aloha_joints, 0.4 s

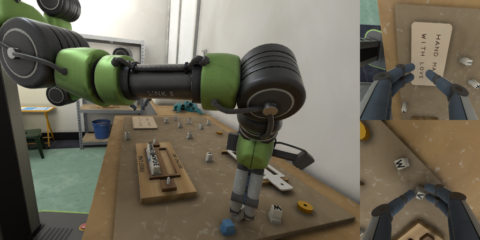R joints 15 48 46 37 -87 100, 733 -339 845, -2 -4 -100, -42 -91 4, 20, tips 0 -19 146, 12 18 147, -12 18 146. L joints -4 -9 139 -11 -91 -167, 413 220 900, -1 1 -100, 97 23 -1, 22, tips 0 20 146, 12 -19 147, -12 -19 146. Torso joints 569. Base. Camera 596 -625 1080, 2 96 -27, 100 0 7
[-0.065, -0.165, 2.428, -0.190, -1.591, -2.921, 0.17, 0.000, 0.020, 0.146, 0.012, -0.019, 0.147, -0.012, -0.019, 0.146, 0.270, 0.836, 0.804, 0.644, -1.522, 1.742, 0.16, 0.000, -0.019, 0.146, 0.012, 0.018, 0.147, -0.012, 0.018, 0.146, 0.569, 0.000, 0.000, 0.000]

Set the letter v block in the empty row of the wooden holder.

[-0.065, -0.165, 2.428, -0.190, -1.591, -2.921, 0.17, 0.000, 0.020, 0.147, 0.012, -0.018, 0.147, -0.012, -0.019, 0.146, 0.269, 0.836, 0.795, 0.644, -1.514, 1.736, 0.12, 0.000, -0.015, 0.146, 0.012, 0.013, 0.147, -0.012, 0.014, 0.146, 0.569, 0.000, 0.000, 0.000]
